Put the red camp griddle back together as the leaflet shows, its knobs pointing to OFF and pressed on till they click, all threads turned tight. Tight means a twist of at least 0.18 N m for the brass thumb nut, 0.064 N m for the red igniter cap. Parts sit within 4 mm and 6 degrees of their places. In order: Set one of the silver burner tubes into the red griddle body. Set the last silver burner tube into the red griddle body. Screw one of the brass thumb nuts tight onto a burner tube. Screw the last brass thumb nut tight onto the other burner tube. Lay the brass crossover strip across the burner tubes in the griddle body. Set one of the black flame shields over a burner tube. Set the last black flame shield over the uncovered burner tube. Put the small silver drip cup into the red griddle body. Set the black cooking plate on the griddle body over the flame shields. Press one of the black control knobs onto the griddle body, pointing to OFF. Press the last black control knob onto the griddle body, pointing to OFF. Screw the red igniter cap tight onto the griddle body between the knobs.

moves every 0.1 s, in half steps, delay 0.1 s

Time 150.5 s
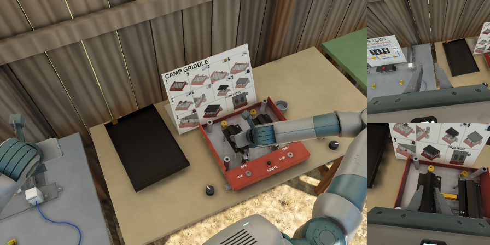C555 R541785427477582552591501540035e640713387 L394692357477582552591500541038e373662249

R501508498
R501508498
R501506498
hold
R501500498501498498500
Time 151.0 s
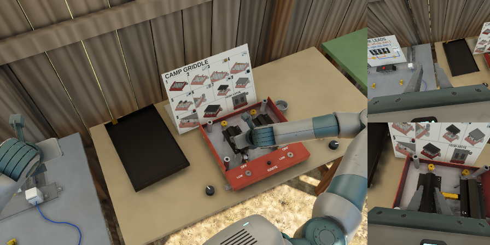C555 R541787427477582552591501540035e640714387 L394692357477582552591500541038e373662249

hold
hold
R501500498500500500500
hold
R501500498500500500510
R501500498501500498509
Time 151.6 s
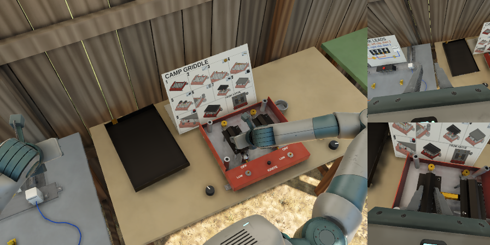C555 R541787427476582552591500541035e640714387 L394692357477582552591500541038e373662249

hold
R501500498
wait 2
R503492499
R509482499500502500500
R525470503500508500500
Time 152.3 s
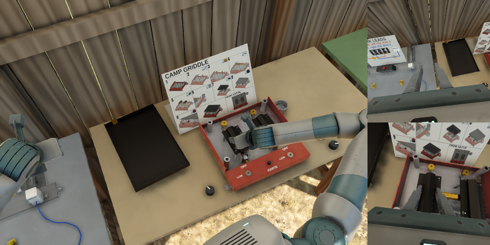C555 R541787427477582552591500541044e640713387 L394692357477582552591500541038e373662249

R547462507502516501500
R576462514502530501500e538486469
R604466519500542500503e542488463
R626476523500556500500e546494460
R641486524500564500506e544498459
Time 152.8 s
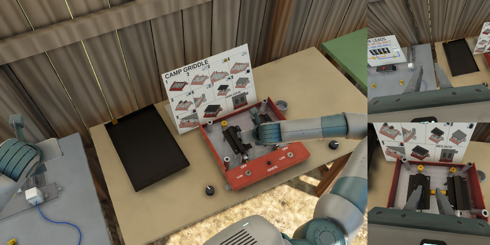C555 R554780430486582555597500524047e648711380 L394692357477582552591500541038e373662249

R649496525502570501500
R651498524500574500507
R652502522501576498500
R650504522501576498506
R651508520501574498500e519504477
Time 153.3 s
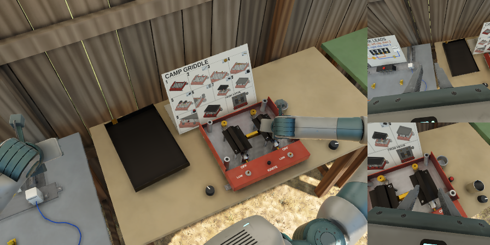C555 R582779435511582556598501479060e655712373 L394692357477582552591500541038e373662249

R649510519501574498505
R650512517501574498500
R646516516501574498503
R642522514501572498500
R634528513501566498500
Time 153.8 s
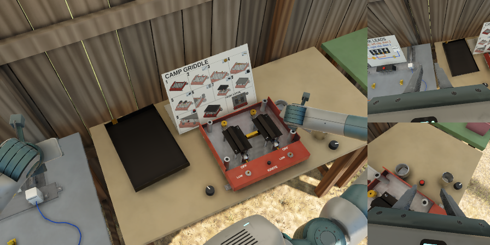C555 R615783440540582540570500429074e659714368 L394692357477582552591500540038e373662249

R618534511501556498500
R597536510501544498504
R569532505503528499500
R544524502503516499500
R523514500
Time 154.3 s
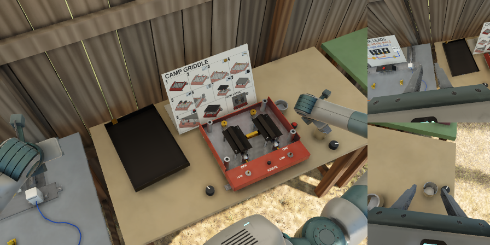C555 R637790443552582524542500409078e660716367 L394692358477582552591500540038e373662249

hold
hold
hold
R501510498e495496509
R503524499500500500492
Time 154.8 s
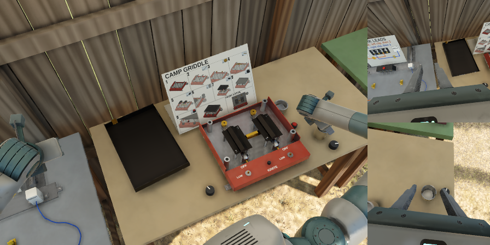C555 R639792443553582524540500408078e660716367 L394692357477582552591500541038e373662249

R507542498499500497500
R507554498499500497491
R507550498
R503538499
R501520498
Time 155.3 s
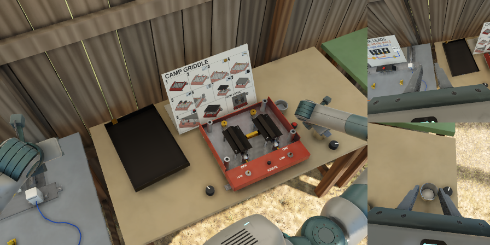C555 R640801444554581523540499408061e658718369 L394692358477582552591500540038e373662249

hold
hold
R499498497502500501486
hold
hold
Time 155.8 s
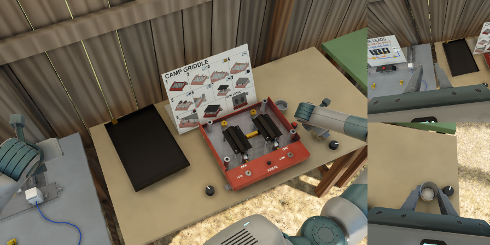C555 R640803443554581523540500408051e658718369 L394692357477582552591500541038e373662249

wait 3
R495492502500498500500
R488484508500496500500
R474472522500494500500
R461462534500490500500
R444450551500486500500
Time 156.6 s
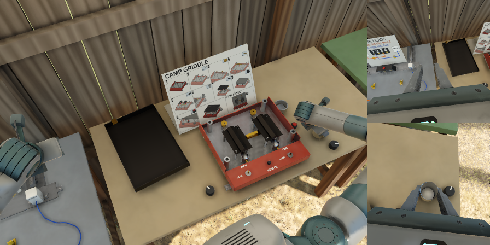C555 R638800446553581525542500409051e657718371 L394692357477582552591500541038e373662249

R432444564500482500500e459480546 Le503500503
R421444572500478500500e449480553
R417446575500476500500e445480554
R414450578502476501500e440482554
R414456578502476501500e435484556
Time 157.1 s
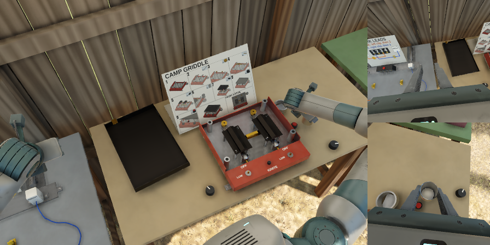C555 R623790459549581531554499416051e647714381 L394692358477582552591500541038e373662249

R413468580502476501500e432486555
R415480576502478501500
R425496567502480501500
R436506555502484501500
R456514537
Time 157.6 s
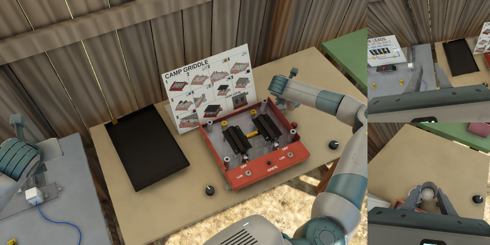C555 R606786475543581539566500425051e634713391 L394692357477582552591500541038e374662249

R472516521500494500500
R487510510
R495504502500498500500
hold
hold
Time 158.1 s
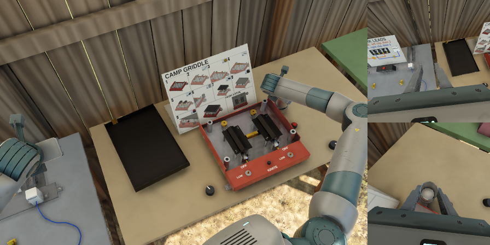C555 R601788480542581540569500428051e631714393 L394692357477582552591500541038e374662249

hold
R501500498
R501502498
R500504500
R500506500
R501508498
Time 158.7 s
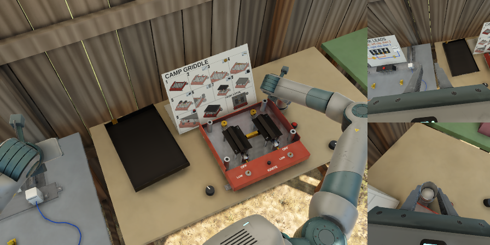C555 R601789480542581540569500428051e630714393 L394692357477582552591500541038e374662249

R501510498
R501510498
R501510498
R499510497
R499510497
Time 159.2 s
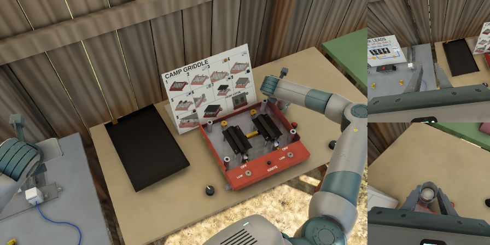C555 R601792480542581540569500428051e630715393 L394692357477582552591500541038e374662249

R499512497
R501512498
R501512498
R501510498
R501508498
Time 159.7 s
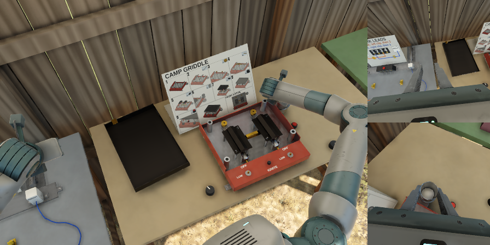C555 R601795480542581540569500428051e630716393 L394692357477582552591500541038e374662249

R499506497
R499504497
R499502497
hold
hold
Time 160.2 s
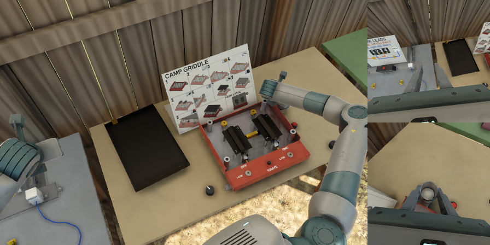C555 R601796480542581540569500428051e629717394 L394692357477582552591500541038e374662249

R501500498500500500510
R501500498500500500509
hold
hold
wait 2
R498488495500498500500 L509502499500502500500
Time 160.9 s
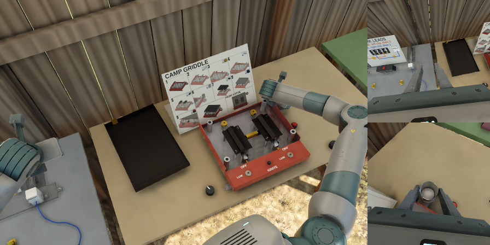C555 R601797480542581540569500428060e629717394 L394692357477582552591500541038e374662249

R495478492500494500500 L523508500498504499500
R485460483500486500500 L547520505496514499500
R474446473500476500500 L570530508493524497500
R458432458499464502500e541466473 L594544511489536496500
R444426444499454502494 L613552514484548496500
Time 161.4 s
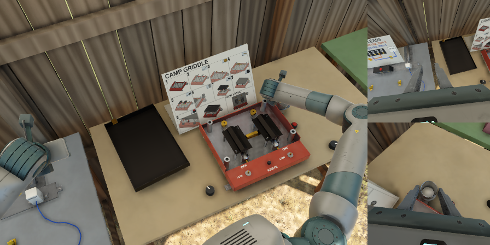C555 R599792478539581543574500433060e632715392 L400695359480583552594500535038e374662251

R432426431499446502500 L623562513482558497500e506494562
R423432423500442500492 L630568514479564498500e509494572
R417438416500440500500 L628574513479566498500e511496582
R414444413500440500493 L624578512478566500496e514500591
R411452410497438501500 L619580509478566502500
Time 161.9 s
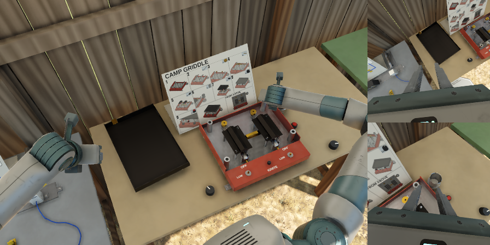C555 R585777464521581554593500464046e643709384 L424708362501590544600501496038e375660263

R409456407497438501494 L615584508479566505497
R409462403497438501500 L611588507480566507500
R407464402500440500497 L607592507482566508500
R407470402500442500500e511490489 L601598505481566510500e542518624
R409476403500446500500 L595600504482566512496e549524624
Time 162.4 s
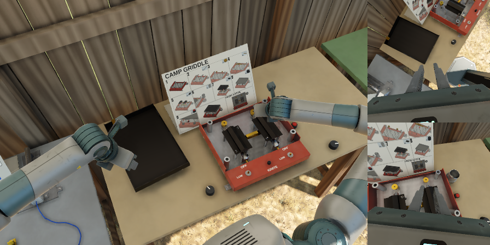C555 R567769445496582558600500507030e650708378 L448726365514596526587501451031e380661286

R419484411497454501500 L586606505484566513500e555530624
R431490422497462501496 L578610504485566516500e558540623
R448496441497474501500 L567616504487566516500e559546619
R465498458 L559620503489566517500e561552614
L549624502492562516500e559558602
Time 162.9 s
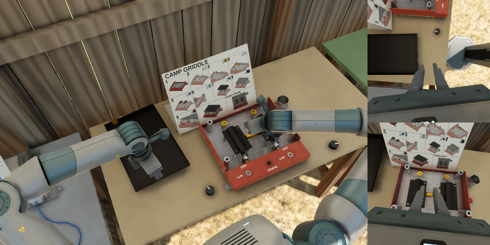C555 R551766428478582553592500538026e649706378 L467751367511599506551500414027e393669316

R490498487 L539624500494554515500e555562590
R496498494500498500500 L526616499497544514500e547560574
L518600498498534510500
L511574498500522506500
L505550498500514504500
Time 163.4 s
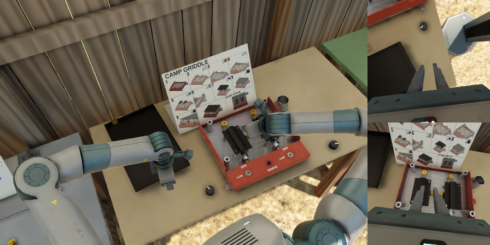C555 R549766426477582552592500540026e649706379 L474773368502600499520499402027e401679329

L501526498
L501512498
hold
hold
L499498497
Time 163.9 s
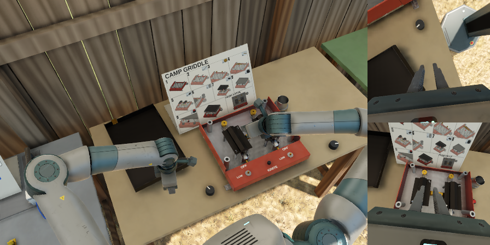C555 R549766426477582552592500540026e649706379 L475780368500600499514499401027e403683333

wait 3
R497498497 L497498497
L495498496
hold
R497496497
hold
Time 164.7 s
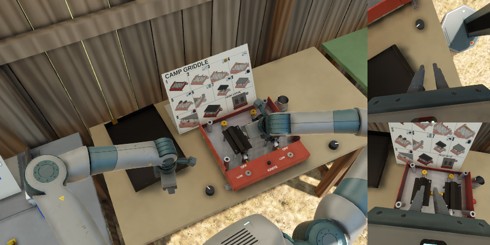C555 R549766426477582552592500540026e649706379 L474780368500600499514499401027e403683332

hold
hold
B502497504
B508490516
B516479534
B525469550
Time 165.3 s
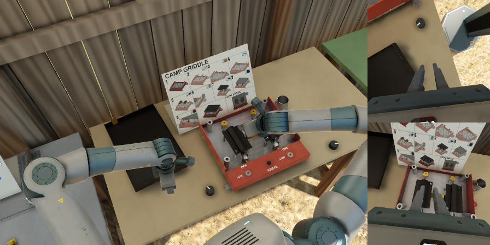C555 R543765430474582552590500544026e645706389 L471779368500600500519500402027e402683331

B531462561
B534458567
B534458568
B531462563
B526469553
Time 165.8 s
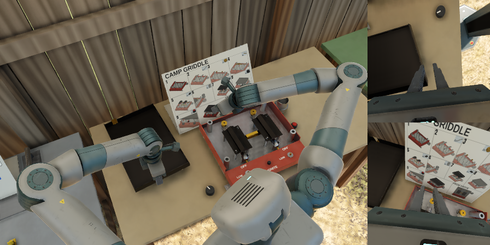C555 R518766453464582544578501562026e628706428 L460780378500600499539499408027e401683326

B518477538
B510488521
hold
hold
hold
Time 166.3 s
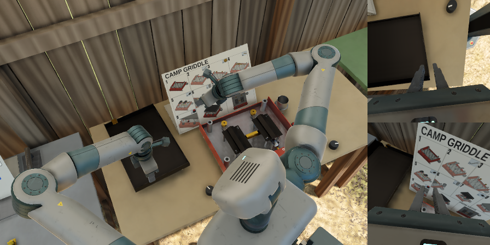C555 R504766459460582541572500570026e613705451 L454780379500600500548500412027e399682321

hold
hold
hold
hold
R500496494
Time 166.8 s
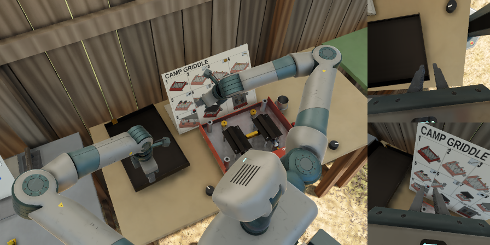C555 R504766460460582541572500569026e614706451 L454780380500600499548499412027e399683322

hold
hold
hold
R492496493500498500500 L500506500
R480494486499494497500 L500514500
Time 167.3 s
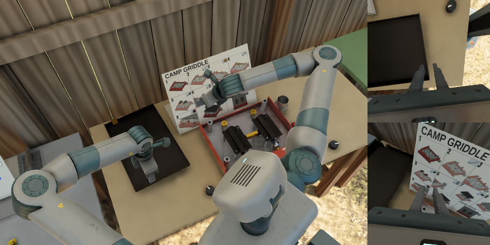C555 R504766460460582541572500570026e614706451 L454780380500600499548499412027e399683322

R457490477496484494500 L501524503
R434492472493474491500 L499530504
R407494468488462487500 L499530504502500501500
R387498469486452482500e390468528 L499528502
R376502476485442477500 L500518500
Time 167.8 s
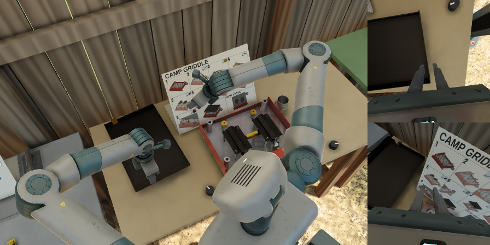C555 R490765455460587528557500582026e600702455 L454786381500600500548500412027e399686324

R372506487486438475500
R371512500489436472500
R373518511491436473500
R378522521494434472500
R381526529498434471500
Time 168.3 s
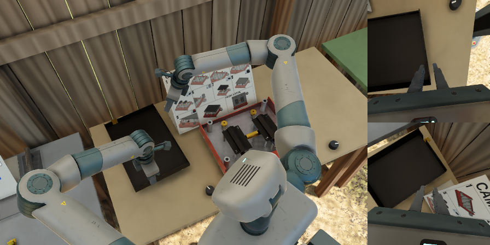C555 R464768455471596504515500599026e568698457 L454787381500600500548500412027e399687324

R386530540501434470500
R391538544505436472500
R400546549506438472500
R410554549509442476500
R427558545510452480500
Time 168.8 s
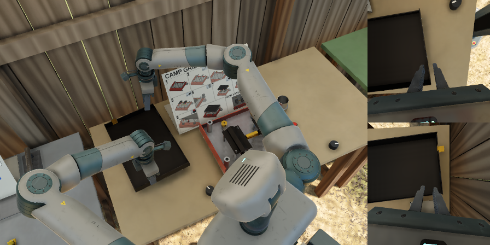C555 R443776463490599496474501597026e538702452 L454787381500600500548500412027e400687324

R442556540510462485500
R461548530509474488500
R477538521507484494500
R491522512
hold
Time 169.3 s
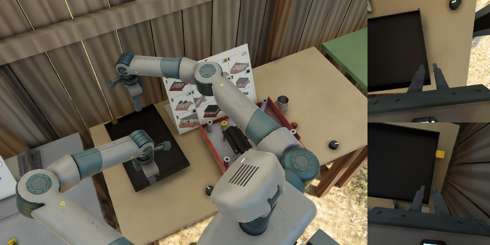C555 R432786470500600499453501588026e512711440 L454787381500600500548500412027e399687324

hold
hold
hold
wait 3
R504498500 L503498499
hold
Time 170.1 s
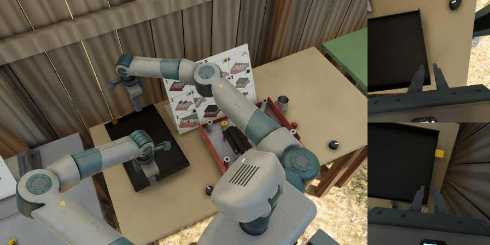C555 R432787470500600500452500588026e512711440 L454787381500600500548500412027e399687324

hold
L502498501
hold
hold
hold
R501506498501500498500 L501510498
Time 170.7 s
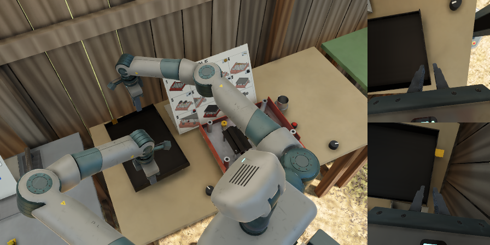C555 R432787471500600500452500588026e512711440 L454787381500600500548500412027e400687324

R500518500501500498497 L500520500500500500497
R498532499 L498534499
R497542501500500500497 L497542501500500500496
R498544499 L498546499
R499542497 L500542500
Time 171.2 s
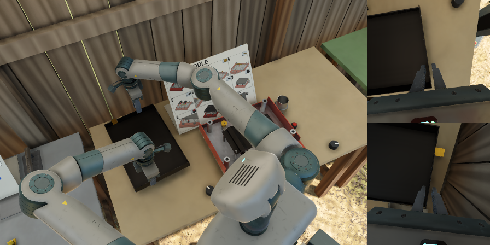C555 R431792471501600500452500588020e510714439 L453793381500600500548500412020e399690325

R501532496 L501534498
R504524495 L503526499e500516506
R503514497
R503504497500500500497 L503506499500500500497
R503500499 L501500498
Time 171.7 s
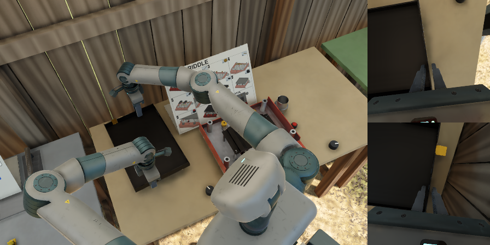C555 R431799471500600500452500588020e509718438 L453799382500600500548500412018e399695327

R503498497500500500481 L501498498500500500483
hold
hold
hold
R503492497 L502492494
R505484493 L503484493
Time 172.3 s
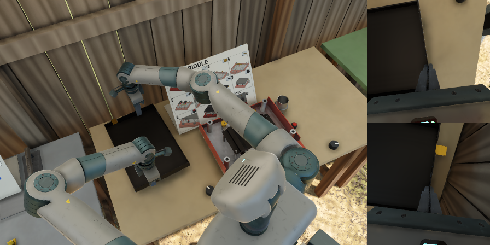C555 R431799471500600500453500588003e509719438 L453799382500600500547500412003e399695327

R508468486 L506470485
R511450478 L509452478
R515428467 L515432467
R518412460e525442514 L518412460
R522402455e527440515 L522408453
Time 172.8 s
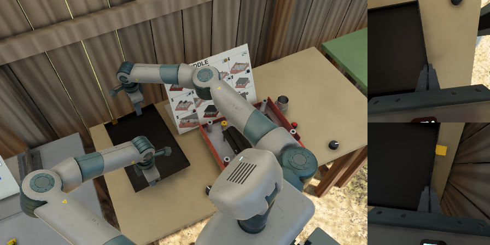C555 R432795469501600500453501588003e513715440 L454795379501600499547499412003e399692325

R522402453e527444513 L521408452
R523408451e527452513 L521416450
R522412448e524454509 L522420448
R523414447e523452507 L523422447
R524416445e524452505 L524424443
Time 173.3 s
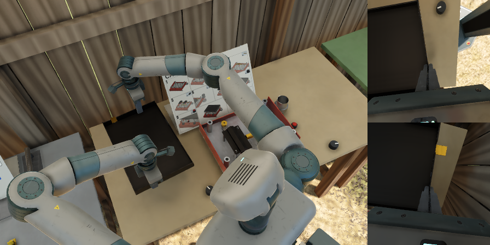C555 R437778458501600500453501588003e522702445 L459777369501600499547499412003e399678317

R524418443e520456503 L525426441
R526422444e523458502 L525430441
R525432447e519462501 L523438447
R522442455e515468499 L521450452
R516456465e507480498 L516462463
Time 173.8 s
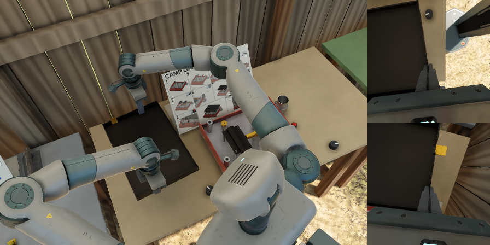C555 R442765448501600500453501588003e528693446 L464764358500600499547499412003e400669310

R512468475e503488499 L510474474
R506476485e499494497 L506482485
Re497494497
hold
hold
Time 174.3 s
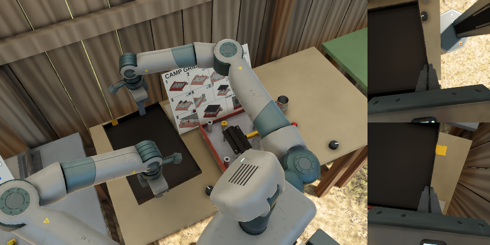C555 R443762444501600500453501588003e529691446 L465762354500600499547499412003e400667308

hold
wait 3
R504486495
hold
hold
hold
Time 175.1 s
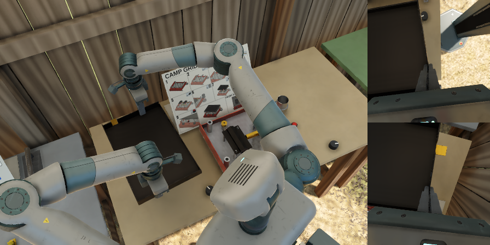C555 R443761444501600500453500588003e529691446 L465762354500600500547500412003e400667308

hold
B498500494
B495500483
B491500469
B487500458
B483501447
